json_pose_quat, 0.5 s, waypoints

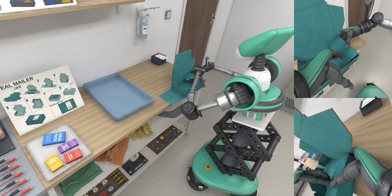R 550 -106 841, -21 94 -27, 96 15 -22, 96, tips 21 -14 123, 21 107 124, 4 106 126, -12 107 121, -28 104 102. L 433 -41 861, -30 -37 -88, -91 38 15, 96, tips 16 12 123, 21 -106 124, 4 -106 126, -13 -107 122, -28 -104 102. Base. Camera -104 1180 1643, 53 -59 -61, -72 -70 5
{"right": {"position": [0.550, -0.106, 0.841], "rotation": [0.512, -0.566, -0.559, -0.323], "gripper": 0.096, "thumb": [0.021, -0.014, 0.123], "index": [0.021, 0.107, 0.124], "middle": [0.004, 0.106, 0.126], "ring": [-0.012, 0.107, 0.121], "little": [-0.028, 0.104, 0.102]}, "left": {"position": [0.433, -0.041, 0.861], "rotation": [0.233, 0.555, -0.796, 0.067], "gripper": 0.096, "thumb": [0.016, 0.012, 0.123], "index": [0.021, -0.106, 0.124], "middle": [0.004, -0.106, 0.126], "ring": [-0.013, -0.107, 0.122], "little": [-0.028, -0.104, 0.102]}, "base": [0.000, 0.000, 0.000]}

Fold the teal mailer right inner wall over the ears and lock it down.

{"right": {"position": [0.550, -0.107, 0.827], "rotation": [0.504, -0.559, -0.568, -0.333], "gripper": 0.089, "thumb": [-0.008, -0.002, 0.121], "index": [0.021, 0.106, 0.125], "little": [-0.028, 0.103, 0.102]}, "left": {"position": [0.430, -0.061, 0.816], "rotation": [0.261, 0.558, -0.785, 0.068], "middle": [0.003, -0.107, 0.126]}}
